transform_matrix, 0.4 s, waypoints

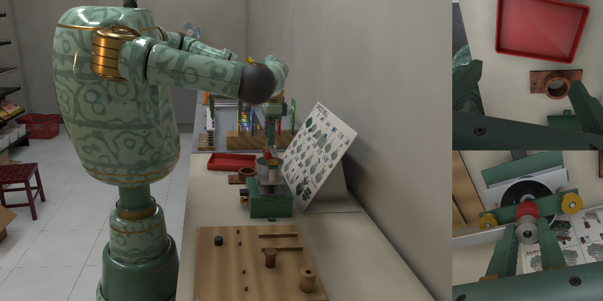R 429 -5 1053, 0 0 -100, 3 100 0, 23. L 308 332 1040, 0 0 -100, 97 -26 0, 98. Base. Camera 242 -1132 1431, 4 94 -34, 100 -4 0
right matrix: -1.000 0.026 0.005 0.429 0.026 1.000 -0.002 -0.005 -0.005 -0.002 -1.000 1.053; gripper: 0.023
left matrix: 0.255 0.967 0.001 0.308 0.967 -0.255 0.001 0.332 0.001 0.000 -1.000 1.040; gripper: 0.098
base: 0.000 0.000 0.000

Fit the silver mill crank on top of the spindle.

right matrix: -1.000 0.008 0.004 0.428 0.008 1.000 -0.002 -0.005 -0.004 -0.002 -1.000 1.039; gripper: 0.000
left matrix: 0.255 0.967 0.001 0.308 0.967 -0.255 0.001 0.332 0.001 0.001 -1.000 1.040
